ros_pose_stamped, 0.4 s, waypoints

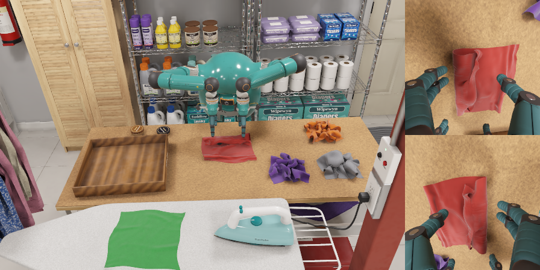R 501 -93 91, 8 -1 -100, -100 1 -8, 90, tips 0 -54 146, 12 53 146, -12 53 147. L 511 56 91, 9 0 -100, 100 0 9, 90, tips 0 54 146, 12 -53 146, -12 -53 147. Base. Camera 1967 -32 1102, -81 -6 -58, -4 100 -5
right_pose: {position: {x: 0.5008, y: -0.0926, z: 0.0914}, orientation: {x: -0.703, y: 0.710, z: -0.032, w: 0.026}}
right_gripper: {position: 0.0897}
right_thumb: {thumb_x: 0.0000, thumb_y: -0.0539, thumb_z: 0.1457}
right_index: {index_x: 0.0115, index_y: 0.0529, index_z: 0.1465}
right_middle: {middle_x: -0.0115, middle_y: 0.0530, middle_z: 0.1469}
left_pose: {position: {x: 0.5109, y: 0.0556, z: 0.0913}, orientation: {x: 0.706, y: 0.707, z: 0.031, w: 0.030}}
left_gripper: {position: 0.0901}
left_thumb: {thumb_x: 0.0000, thumb_y: 0.0543, thumb_z: 0.1460}
left_index: {index_x: 0.0115, index_y: -0.0531, index_z: 0.1463}
left_middle: {middle_x: -0.0115, middle_y: -0.0526, middle_z: 0.1468}
base: {forward: 0.0000, left: 0.0000, turn_left: 0.000}

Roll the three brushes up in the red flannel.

right_pose: {position: {x: 0.5001, y: -0.0729, z: 0.0255}, orientation: {x: -0.703, y: 0.708, z: -0.050, w: 0.045}}
right_gripper: {position: 0.0901}
right_thumb: {thumb_x: 0.0000, thumb_y: -0.0541, thumb_z: 0.1457}
right_index: {index_x: 0.0115, index_y: 0.0532, index_z: 0.1472}
right_middle: {middle_x: -0.0115, middle_y: 0.0534, middle_z: 0.1469}
left_pose: {position: {x: 0.5007, y: 0.0561, z: 0.0258}, orientation: {x: 0.706, y: 0.705, z: 0.049, w: 0.047}}
left_gripper: {position: 0.0905}
left_thumb: {thumb_x: 0.0000, thumb_y: 0.0546, thumb_z: 0.1460}
left_index: {index_x: 0.0115, index_y: -0.0532, index_z: 0.1471}
left_middle: {middle_x: -0.0115, middle_y: -0.0529, middle_z: 0.1468}
base: {forward: 0.0000, left: -0.0001, turn_left: 0.000}
